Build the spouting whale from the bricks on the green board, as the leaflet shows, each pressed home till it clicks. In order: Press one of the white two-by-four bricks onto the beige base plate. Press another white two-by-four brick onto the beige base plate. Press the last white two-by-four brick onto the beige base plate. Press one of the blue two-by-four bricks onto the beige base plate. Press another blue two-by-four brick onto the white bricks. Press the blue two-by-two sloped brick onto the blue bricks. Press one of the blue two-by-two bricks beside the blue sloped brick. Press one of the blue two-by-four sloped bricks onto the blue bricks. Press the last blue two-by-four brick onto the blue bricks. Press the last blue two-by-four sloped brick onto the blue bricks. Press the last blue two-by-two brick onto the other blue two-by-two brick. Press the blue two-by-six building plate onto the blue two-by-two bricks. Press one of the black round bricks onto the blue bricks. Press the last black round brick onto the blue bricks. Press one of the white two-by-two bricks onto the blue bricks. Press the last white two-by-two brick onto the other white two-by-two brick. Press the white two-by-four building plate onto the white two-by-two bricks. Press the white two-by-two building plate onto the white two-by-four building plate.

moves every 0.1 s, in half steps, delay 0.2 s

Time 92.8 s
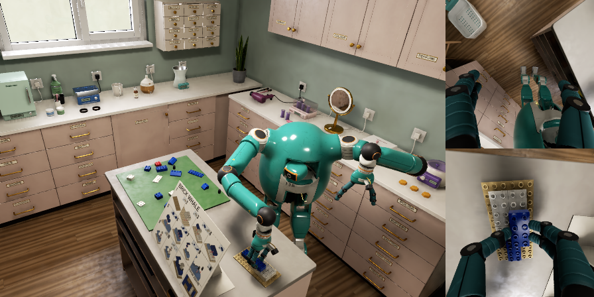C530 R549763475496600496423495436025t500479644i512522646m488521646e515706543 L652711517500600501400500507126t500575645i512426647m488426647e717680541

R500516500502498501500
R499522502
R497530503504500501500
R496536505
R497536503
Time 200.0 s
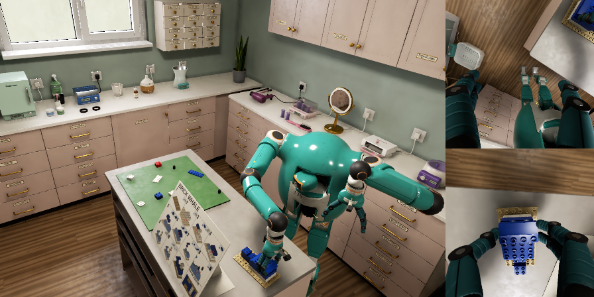C530 R559758465499600500423499436057t500460645i512534646m488535646e540705537 L628711482501600500411500546126t500575645i512426647m488426647e697680478

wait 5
R501504504
R502506507502502501500
R500508506
R499508502
R499510502
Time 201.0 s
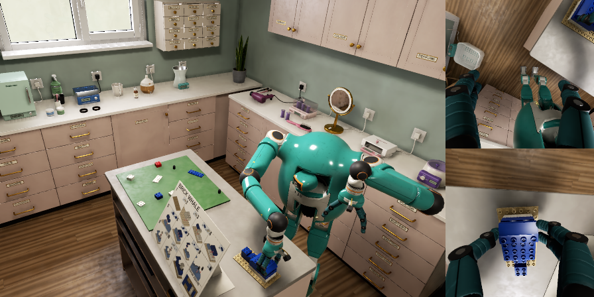C530 R559759466499600500423499436057t500460645i512534646m488535646e539706538 L628711482500600500411500546126t500575645i512426647m488426647e697680478

R500510500
R500514500
R499522502502500501500
R499528502
R499534504504500501500
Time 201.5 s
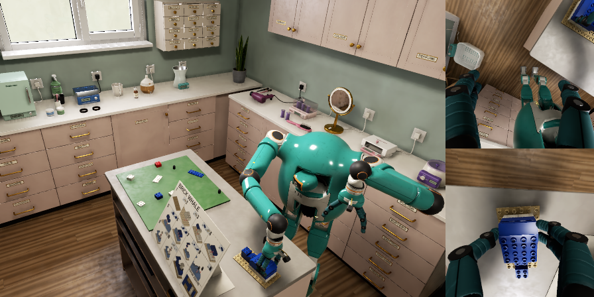C530 R559761466499600500423499436057t500460645i512534646m488535646e539707538 L628711482500600500411500546126t500575645i512426647m488426647e697680478

hold
R499524504
Rt500523495i500481496m500481496
hold
Rt500523496
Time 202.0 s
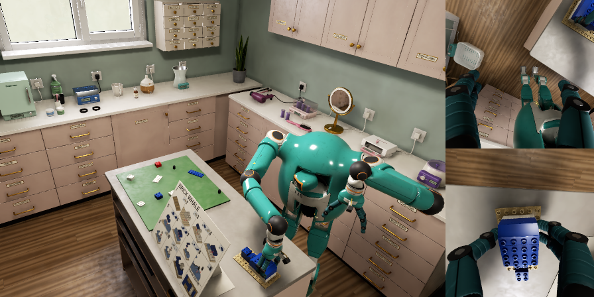C530 R559763466499600501423500436057t500460645i512535646m488535646e540708538 L628711482501600501411500546126t500575645i512426647m488426647e697680478

hold
R499518502t500518498i500485498m500485498
R500508500500500500500t500506500i500495500m500495500
R500498500498500499500t500499500i500501500m500501500
R500492500t500498500i500502500m500502500
R500490500t500497500i500503500m500503500
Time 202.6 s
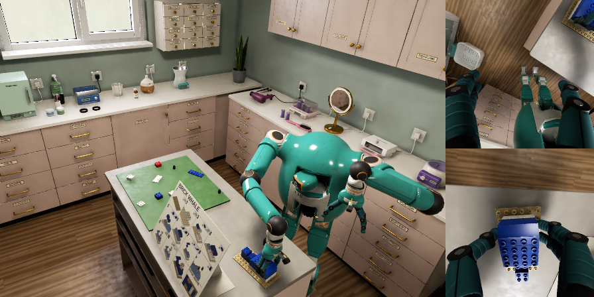C530 R559763466499600501423500437058t500460645i512535646m488535646e540708538 L628711482501600501411500546126t500575645i512426647m488426647e697680478

R501490498t500497500i500504500m500504500
R500490500t500495500i500507500m500507500
R500476500t500497500
R494458504t500499501
R475454532
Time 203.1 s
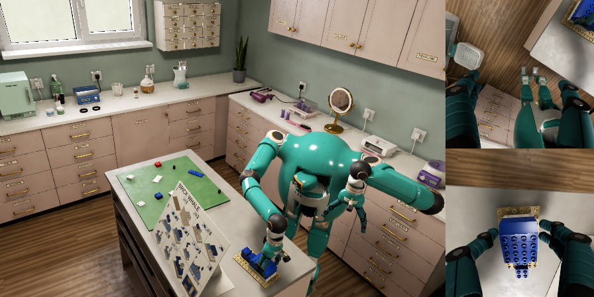C530 R559760466499600500423499437070t500454645i512541647m488541647e539707538 L628711482500600500411500546126t500575645i512426647m488426647e697680478

R450466564e417490549
R427482590500500500500t500501500
R419496602
R415502605
R415504607502498501500
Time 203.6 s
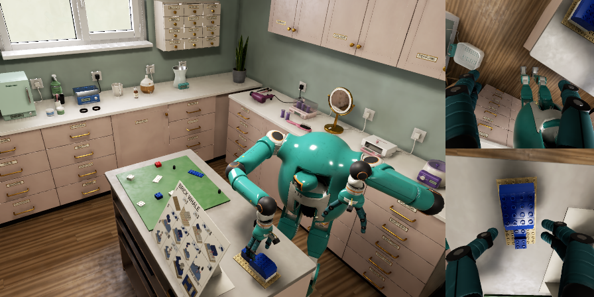C530 R547751481498600499423498436072t500454646i512544647m488544647e524704548 L628711482500600500411500546126t500575645i512426647m488426647e697680478

R415506607
R415506607e435492616
R415506605e445484619
R414506602500500500500
R412508602
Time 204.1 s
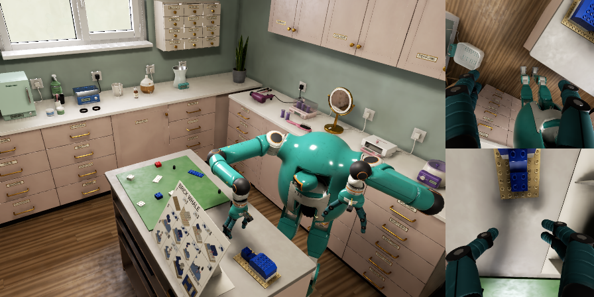C530 R524751510498600499423497436072t500455645i512544647m488544647e502705577 L628711482500600500411500546126t500575645i512426647m488426647e697680478

R409504599500498500500
R405506593
R400508587
R395506584
R391506578
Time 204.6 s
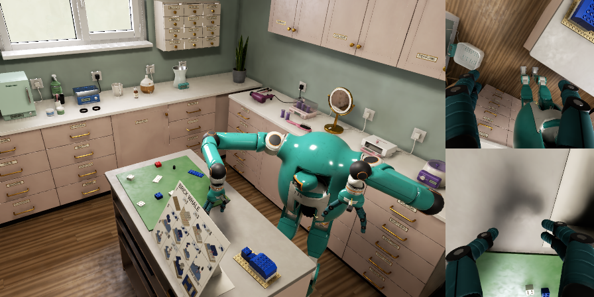C530 R500753536498600498424497435072t500455645i512544647m488544647e494698609 L628711482500600500411500546126t500575645i512426647m488426647e697680478

R388506573499500502500
R387506570
R385504570
R385506570499498502500
R387506570e504494508
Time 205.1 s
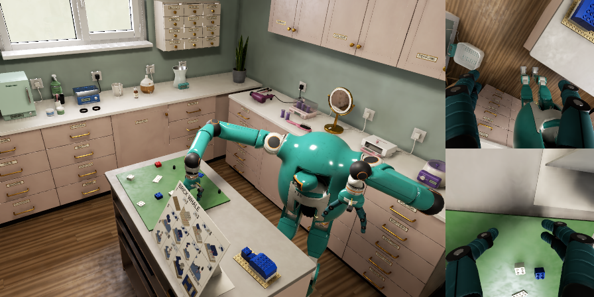C530 R470755557497600498424497435072t500455645i512544647m488544647e496690628 L628711482500600500411500546126t500575645i512426647m488426647e697680478

R387506569e501504498
R385504568
R393508564499498502500
R416514552
R440516537
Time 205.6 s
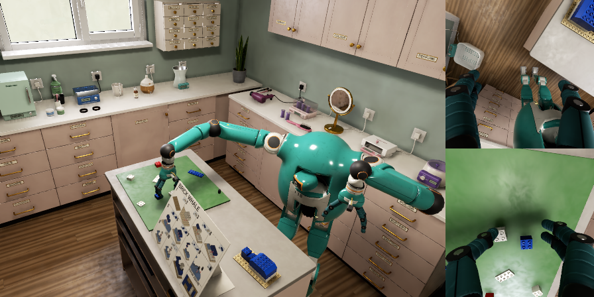C530 R439756576497600497425496434072t500455645i512544647m488544647e497690628 L628711482500600500411500546126t500575645i512426647m488426647e697680478

R464520520
R485520508
R495514503
hold
hold
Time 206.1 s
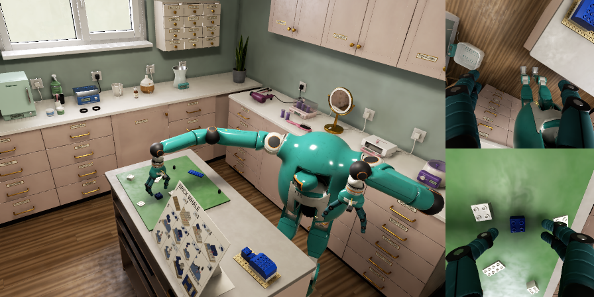C530 R427760584497600497425496434072t500455645i512544647m488544647e495697621 L628711482500600500411500546126t500575645i512426647m488426647e697680478

hold
hold
R500524500500502500500t500508500i500492500m500492500
R500548500t500512500i500488500m500488500
R500548500500502500500t500512500i500488500m500488500
R500528500t500512500i500488500m500488500
